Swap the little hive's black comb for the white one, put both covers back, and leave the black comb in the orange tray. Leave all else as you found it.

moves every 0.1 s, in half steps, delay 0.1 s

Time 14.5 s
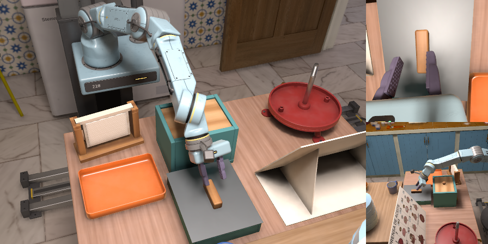C542 R525691405527581448411499454040e481631505

R495454550502466501500
R495456554501466503500
R492458557501464503500
R489462558502464501500
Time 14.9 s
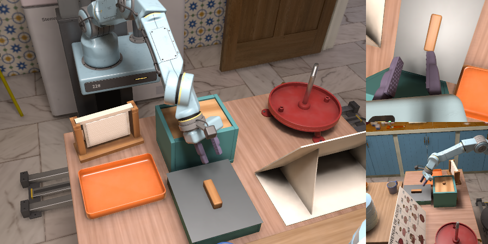C542 R523680417539582458429498430040e470612510

R488468562504466502500
R489472565504466502500
R488476566502464501500
R486482566502466501500
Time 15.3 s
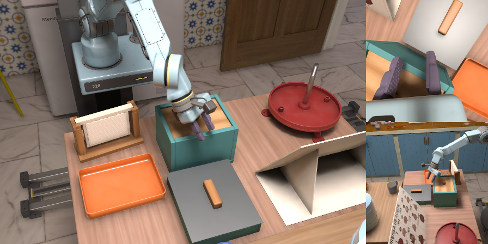C542 R521673431548583471450499414040e460601514

R488486566503466503500
R487488568501466503500
R485492563502470501500
R486492557502472501500
